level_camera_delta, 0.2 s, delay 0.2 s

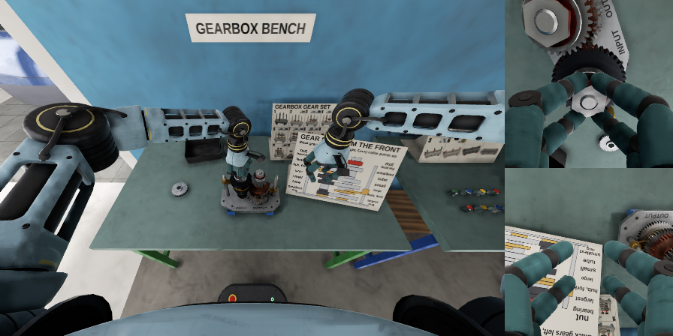R 206 418 307, 0 100 0, -100 0 0, 26, tips 19 -21 131, 19 21 131, -19 21 131, -19 -21 131. L -44 497 373, 0 100 0, -42 0 -91, 1, tips 19 9 131, 19 -8 132, -19 -10 131, -19 10 132. Base. Head 0 52. Camera 728, 0 78 62, 100 0 0

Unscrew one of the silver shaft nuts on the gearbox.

R500500500500500500501t500499499i500501499m500501499r500499499 L500499500500387500499t499485492i500524486m500523488r500477487 B500500500
